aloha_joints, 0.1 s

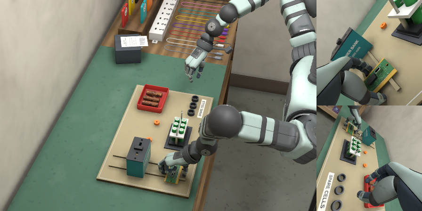R joints 148 48 26 118 22 -19 -75, 464 -196 998, -1 0 -100, 58 81 0, 13, tips 12 22 104, 13 57 106, 6 37 62, -8 34 55. L joints 126 27 30 129 35 36 -6, 460 174 875, 3 0 -100, -100 2 -3, 58, tips 13 -4 104, 20 -75 105, 5 -74 105, -8 -34 55. Torso joints 721. Base. Camera 265 1357 2236, 16 -73 -66, -97 -23 2
[2.190, 0.466, 0.528, 2.243, 0.616, 0.624, -0.113, 0.72, 0.013, -0.004, 0.104, 0.020, -0.075, 0.105, 0.005, -0.074, 0.105, -0.008, -0.034, 0.055, 2.579, 0.844, 0.450, 2.053, 0.378, -0.328, -1.303, 0.16, 0.012, 0.022, 0.104, 0.013, 0.057, 0.106, 0.006, 0.037, 0.062, -0.008, 0.034, 0.055, 0.721, 0.000, 0.000, 0.000]

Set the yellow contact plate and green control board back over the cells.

[2.189, 0.466, 0.527, 2.243, 0.615, 0.625, -0.114, 0.70, 0.013, -0.006, 0.104, 0.020, -0.073, 0.105, 0.005, -0.073, 0.105, -0.008, -0.034, 0.055, 2.578, 0.843, 0.450, 2.053, 0.377, -0.328, -1.303, 0.15, 0.013, 0.022, 0.104, 0.013, 0.057, 0.105, 0.006, 0.036, 0.062, -0.008, 0.034, 0.055, 0.721, 0.000, 0.000, 0.000]
